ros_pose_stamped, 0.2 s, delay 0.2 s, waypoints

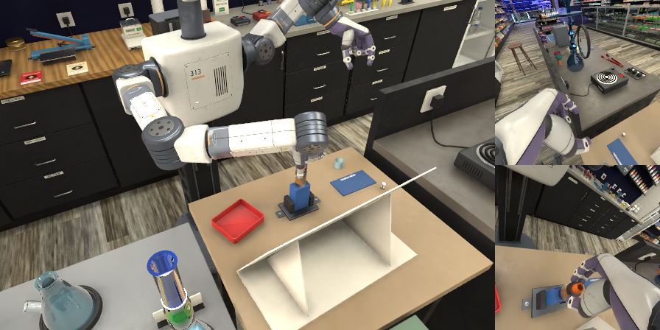R 532 47 147, 0 0 -100, -72 70 0, 23, tips 17 27 124, 24 65 125, 6 65 126, -10 43 56, -22 41 51. L 420 349 330, 48 -13 -87, -27 -96 0, 31, tips 15 -15 125, 15 -79 125, 6 -43 75, -10 -40 66, -21 -39 60. Base. Camera 1040 -431 743, -66 40 -64, 55 84 -4
right_pose: {position: {x: 0.5320, y: 0.0467, z: 0.1467}, orientation: {x: -0.389, y: 0.921, z: 0.000, w: 0.001}}
right_gripper: {position: 0.0225}
right_thumb: {thumb_x: 0.0173, thumb_y: 0.0275, thumb_z: 0.1243}
right_index: {index_x: 0.0239, index_y: 0.0647, index_z: 0.1250}
right_middle: {middle_x: 0.0064, middle_y: 0.0653, middle_z: 0.1258}
right_ring: {ring_x: -0.0100, ring_y: 0.0427, ring_z: 0.0558}
right_little: {little_x: -0.0217, little_y: 0.0415, little_z: 0.0511}
left_pose: {position: {x: 0.4196, y: 0.3487, z: 0.3302}, orientation: {x: 0.957, y: -0.131, z: 0.257, w: 0.035}}
left_gripper: {position: 0.0308}
left_thumb: {thumb_x: 0.0153, thumb_y: -0.0153, thumb_z: 0.1246}
left_index: {index_x: 0.0154, index_y: -0.0787, index_z: 0.1251}
left_middle: {middle_x: 0.0059, middle_y: -0.0434, middle_z: 0.0746}
left_ring: {ring_x: -0.0098, ring_y: -0.0399, ring_z: 0.0657}
left_little: {little_x: -0.0207, little_y: -0.0393, little_z: 0.0596}
base: {forward: 0.0000, left: 0.0000, turn_left: 0.000}

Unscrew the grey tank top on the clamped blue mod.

right_pose: {position: {x: 0.5328, y: 0.0476, z: 0.1460}, orientation: {x: -0.389, y: 0.921, z: -0.001, w: -0.004}}
right_gripper: {position: 0.0075}
right_thumb: {thumb_x: 0.0134, thumb_y: 0.0414, thumb_z: 0.1203}
right_index: {index_x: 0.0229, index_y: 0.0593, index_z: 0.1237}
right_middle: {middle_x: 0.0058, middle_y: 0.0571, middle_z: 0.1229}
right_ring: {ring_x: -0.0105, ring_y: 0.0423, ring_z: 0.0558}
right_little: {little_x: -0.0211, little_y: 0.0409, little_z: 0.0511}
left_pose: {position: {x: 0.4208, y: 0.3487, z: 0.3299}, orientation: {x: 0.956, y: -0.132, z: 0.261, w: 0.037}}
left_gripper: {position: 0.0315}
left_thumb: {thumb_x: 0.0152, thumb_y: -0.0146, thumb_z: 0.1246}
left_index: {index_x: 0.0155, index_y: -0.0784, index_z: 0.1254}
left_ring: {ring_x: -0.0099, ring_y: -0.0399, ring_z: 0.0664}
left_little: {little_x: -0.0212, little_y: -0.0393, little_z: 0.0599}
base: {forward: -0.0001, left: 0.0000, turn_left: 0.000}
